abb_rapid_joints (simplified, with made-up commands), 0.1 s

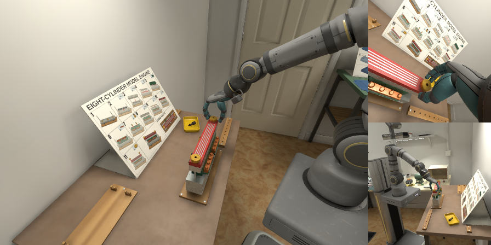R joints -6 -6 -5 130 3 20 -5, 445 29 169, -1 0 -100, 100 8 -1, 34, tips 12 16 104, 20 63 105, 6 62 105. Torso joints 536. Base. Camera 151 532 521, 55 -63 -54, -76 -65 -1
MoveAbsJ [-6.4,-6.1,-4.6,129.6,3.4,20.5,-5.4], v10, fine, tool0;
g_MoveTo 34.0;
Set_thumb [12.3,15.8,104.3];
Set_index [19.9,62.6,105.1];
Set_middle [5.8,62.2,105.5];
Set_torso [536.4];
Set_base [0.0,0.0,0.0];

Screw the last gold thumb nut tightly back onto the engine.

MoveAbsJ [-13.0,-3.0,-18.1,126.3,36.9,29.0,-58.7], v600, fine, tool0;
g_MoveTo 33.9;
Set_thumb [11.7,15.4,104.4];
Set_index [19.9,61.9,105.1];
Set_middle [5.8,62.3,105.4];
Set_base [-0.1,-0.1,0.0];
